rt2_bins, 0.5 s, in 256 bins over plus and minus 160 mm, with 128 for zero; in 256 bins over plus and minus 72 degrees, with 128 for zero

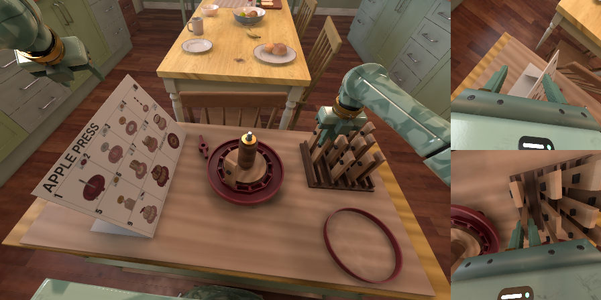R 588 -261 146, 0 0 -100, 5 -100 0, 11. L 557 424 334, 52 24 -82, 43 -90 1, 72. Base. Head 7 52. Camera 161 9 597, 62 7 -78, 12 -99 0

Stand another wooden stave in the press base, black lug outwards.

0 125 136 200 128 128 130 255 128 128 128 128 128 128 88 128 128 128 128 128
